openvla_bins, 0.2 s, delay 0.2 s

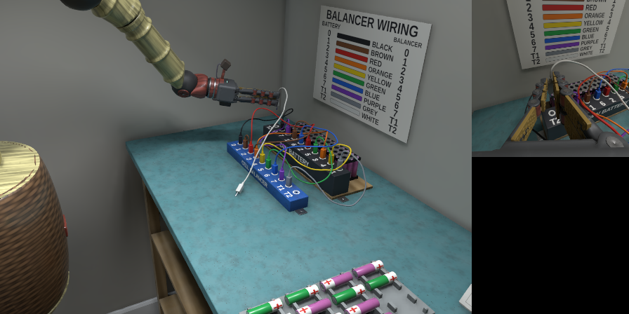R 115 -189 1262, 98 12 17, 10 45 -89, 10. Base. Camera 576, 0 -89 -45

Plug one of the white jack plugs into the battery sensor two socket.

128 134 131 128 128 128 1 128 128 128
